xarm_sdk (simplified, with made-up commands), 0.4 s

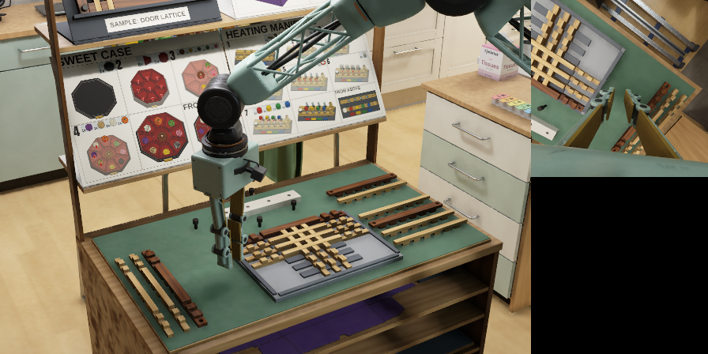R 589 716 93, 0 -2 -100, -44 90 -1, 26. Base. Camera -620 1306 950, 78 -44 -45, -49 -87 0
arm.set_servo_cartesian([588.6, 715.9, 92.7, -179.3, -0.6, -154.0])
arm.set_gripper_position(125)
base.move(0.0, 0.0, 0.0)

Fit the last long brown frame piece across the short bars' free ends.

arm.set_servo_cartesian([584.5, 789.8, 92.9, -179.7, -0.2, -170.8])
